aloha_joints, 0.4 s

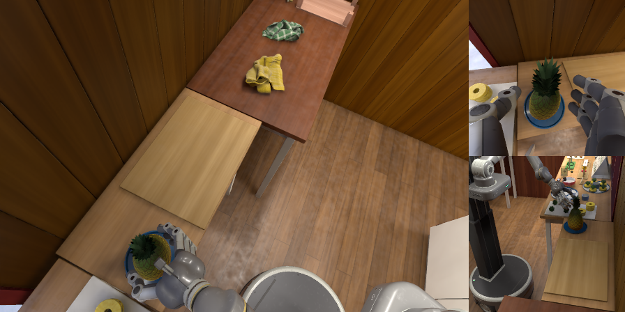R joints -92 69 -69 130 142 36 -4, 612 224 227, 79 4 -61, 5 -100 0, 97, tips 0 -62 176, 30 58 178, 0 58 178, -30 57 178. Torso joints 938. Camera 458 226 952, 23 -43 -87, -76 -64 12
[-1.606, 1.207, -1.197, 2.271, 2.473, 0.629, -0.073, 0.64, 0.000, -0.062, 0.176, 0.030, 0.058, 0.178, 0.000, 0.058, 0.178, -0.030, 0.057, 0.178, 0.938]

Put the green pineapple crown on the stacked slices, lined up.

[-1.804, 1.105, -1.284, 2.439, 2.457, 0.578, -0.061, 0.64, 0.000, -0.062, 0.176, 0.030, 0.059, 0.179, 0.000, 0.059, 0.178, -0.030, 0.058, 0.178, 0.938]
